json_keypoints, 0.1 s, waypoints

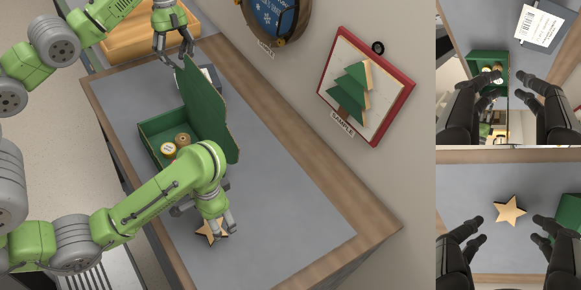R 436 -247 94, 12 -1 -99, 0 100 -2, 82, tips 19 -49 146, 18 49 146, -18 49 147, -18 -49 147. L 552 163 239, 0 -31 -95, 100 -1 0, 23, tips 18 20 147, 18 -20 147, -18 -20 147, -18 20 147. Base. Camera 225 -576 904, 33 51 -80, 86 -51 3
{"right": {"points": [421.3, -245.0, 213.5, 436.1, -297.7, 95.2, 435.7, -195.8, 93.6], "thumb": [19.0, -49.1, 146.1], "index": [18.4, 48.8, 146.5], "middle": [-18.4, 48.6, 146.7], "ring": [-18.4, -48.7, 146.7]}, "left": {"points": [553.0, 199.8, 352.7, 574.2, 162.7, 238.5, 530.8, 163.2, 238.6], "thumb": [18.4, 19.9, 146.7], "index": [18.4, -19.6, 146.5], "middle": [-18.4, -19.6, 146.5], "ring": [-18.4, 19.6, 146.5]}, "base": [0.0, 0.0, 0.000]}

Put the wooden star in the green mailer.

{"right": {"points": [422.5, -253.2, 193.0, 435.5, -305.2, 74.0, 435.0, -203.0, 73.2], "thumb": [18.9, -49.2, 146.1], "index": [18.4, 48.5, 146.4], "middle": [-18.4, 48.4, 146.5], "ring": [-18.4, -48.8, 146.5]}, "left": {"points": [552.8, 200.2, 352.4, 574.5, 162.8, 238.4, 530.9, 162.7, 238.4], "thumb": [18.4, 20.4, 146.9], "index": [18.4, -19.9, 146.6], "middle": [-18.4, -19.9, 146.6], "ring": [-18.4, 19.9, 146.6]}, "base": [-0.7, -0.1, 0.000]}
